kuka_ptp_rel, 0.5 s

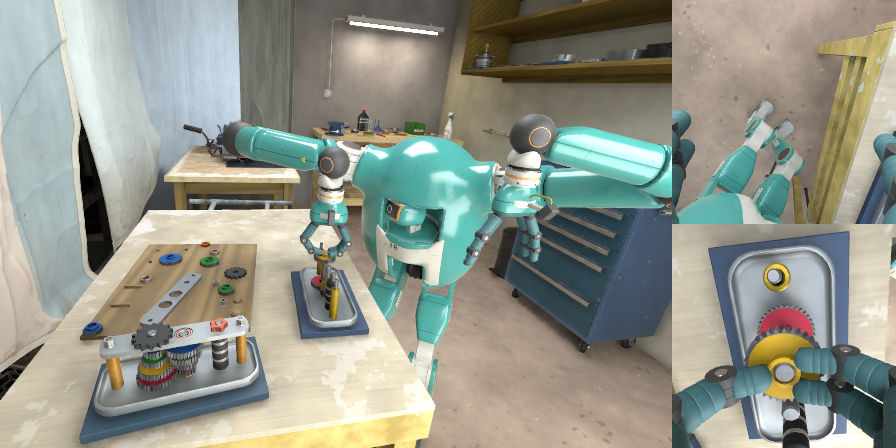R joints 113 72 -72 134 102 -89 -36, 365 -154 114, -1 -3 -100, -56 83 -2, 13, tips 0 -16 130, 12 15 131, -12 13 131. L joints 115 89 -57 131 -62 100 26, 358 231 218, 0 0 -100, 69 -73 0, 126, tips 0 75 145, 12 -74 147, -12 -74 147. Torso joints 386. Base. Camera 1079 185 503, -85 -38 -36, -43 90 7

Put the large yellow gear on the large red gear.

R: PTP_REL {A1 -4.27, A2 -1.63, A3 -4.87, A4 0.72, A5 -7.85, A6 4.14, A7 1.11}
R: GRIP(0.0)
L: PTP_REL {A1 -0.11, A2 0.00, A3 -0.09, A4 0.04, A5 -0.09, A6 -0.10, A7 -0.03}
